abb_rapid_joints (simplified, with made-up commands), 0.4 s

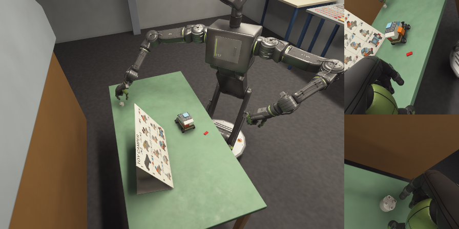R joints 70 71 -107 71 49 -44 92, 457 -624 803, 1 1 -100, 48 -88 0, 26, tips 15 18 124, 15 75 125, 6 43 74, -10 40 66, -22 39 60. L joints 81 80 -95 109 119 -59 -67, 370 301 942, 0 -1 -100, -12 99 -1, 25, tips 16 -19 124, 15 -74 125, 6 -44 74, -10 -40 66, -22 -39 59. Torso joints 456. Base. Camera 1228 384 1773, -58 -42 -69, -55 84 -5
T_ROB_R: MoveAbsJ [70.3,71.2,-106.6,70.6,48.7,-44.1,92.1], v10, fine, tool0;
T_ROB_R: g_MoveTo 26.1;
T_ROB_R: Set_thumb [15.2,18.2,124.2];
T_ROB_R: Set_index [15.5,75.2,125.0];
T_ROB_R: Set_middle [6.2,43.5,74.2];
T_ROB_R: Set_ring [-9.8,40.3,66.2];
T_ROB_R: Set_little [-21.6,38.8,60.0];
T_ROB_L: MoveAbsJ [81.3,80.5,-94.9,108.6,119.3,-59.0,-67.5], v10, fine, tool0;
T_ROB_L: g_MoveTo 24.9;
T_ROB_L: Set_thumb [15.7,-19.0,123.9];
T_ROB_L: Set_index [15.3,-74.3,124.8];
T_ROB_L: Set_middle [5.8,-43.5,73.9];
T_ROB_L: Set_ring [-9.8,-40.0,65.8];
T_ROB_L: Set_little [-21.6,-39.4,59.4];
Set_torso [455.6];
Set_base [0.0,0.0,0.0];

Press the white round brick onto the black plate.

T_ROB_R: MoveAbsJ [69.2,69.0,-106.1,65.4,50.9,-44.9,92.3], v60, fine, tool0;
T_ROB_R: g_MoveTo 26.3;
T_ROB_R: Set_thumb [15.3,18.0,124.2];
T_ROB_R: Set_middle [6.2,43.5,74.9];
T_ROB_R: Set_ring [-9.9,40.1,66.6];
T_ROB_R: Set_little [-21.4,38.8,60.1];
T_ROB_L: MoveAbsJ [81.3,80.5,-94.9,108.7,119.3,-59.0,-67.5], v10, fine, tool0;
T_ROB_L: g_MoveTo 24.6;
T_ROB_L: Set_thumb [15.6,-18.9,123.9];
T_ROB_L: Set_index [15.3,-73.5,124.8];
T_ROB_L: Set_middle [5.7,-43.9,73.6];
T_ROB_L: Set_ring [-9.9,-39.9,65.8];
T_ROB_L: Set_little [-21.4,-39.5,59.4];
